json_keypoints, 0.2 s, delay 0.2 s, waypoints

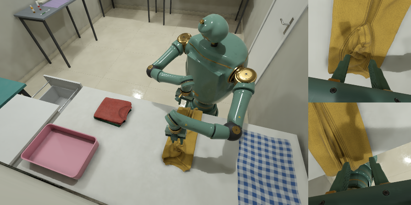R 328 44 102, 0 0 -100, 45 -89 0, 40. L 537 226 92, -5 19 -98, -58 79 18, 40. Base. Camera 858 490 964, -34 -52 -78, -81 58 -3
{"right": {"points": [328.6, 43.7, 221.9, 315.0, 71.1, 102.0, 341.9, 17.2, 101.8]}, "left": {"points": [542.5, 202.8, 209.9, 519.5, 249.7, 97.8, 554.4, 202.2, 86.8]}, "base": [0.0, 0.0, 0.000]}

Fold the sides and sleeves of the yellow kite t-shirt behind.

{"right": {"points": [328.4, 43.8, 222.0, 314.7, 71.2, 102.1, 341.7, 17.4, 101.8]}, "left": {"points": [565.2, 172.9, 189.5, 530.8, 237.1, 89.6, 563.6, 192.1, 67.3]}, "base": [0.0, 0.2, -0.001]}
